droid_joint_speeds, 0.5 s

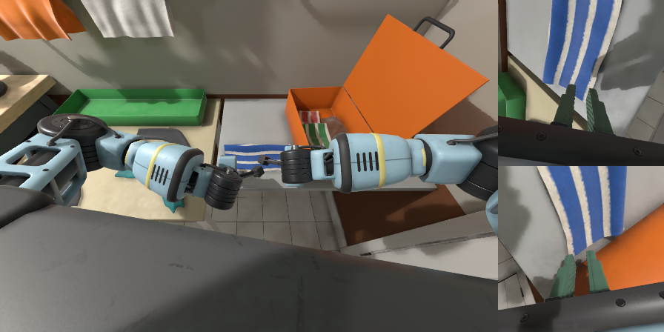R joints 110 22 -109 112 42 -84 3, 509 -86 822, 56 -12 -82, 83 16 54, 17. L joints 98 30 -106 124 21 -96 22, 469 117 818, 69 13 -71, -70 -13 -70, 17. Torso joints 407. Base. Head 9 57. Camera 182 11 1299, 53 9 -84, 16 -99 0

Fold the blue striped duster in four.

[0.08, 0.03, 0.02, 0.25, 0.02, -0.13, 0.13, 0.78, 0.08, 0.00, 0.19, 0.09, 0.36, -0.07, -0.08, 0.75, -0.001, 0.000, 0.000, 0.000, 0.00, 0.00]
